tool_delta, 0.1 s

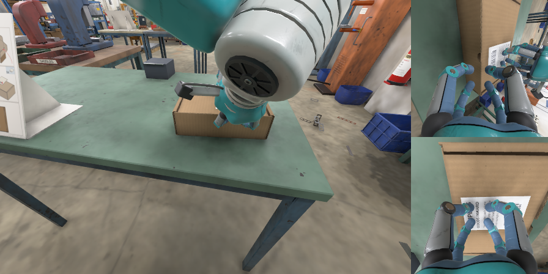R 75 186 430, 2 100 2, -76 2 -65, 29, tips 0 -22 121, 22 0 121, 0 20 121, -20 0 121. L 61 166 283, 5 70 71, -66 -51 55, 31, tips 0 22 123, 22 0 123, 0 -22 123, -22 0 123. Base. Head 0 40. Camera 271, 0 64 77, 100 0 0

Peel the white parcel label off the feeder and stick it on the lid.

R501503509498501500508t500497502i502500501m500504502r495500502 L515486519500500500501i501500500m500500500r499500500 B500500500
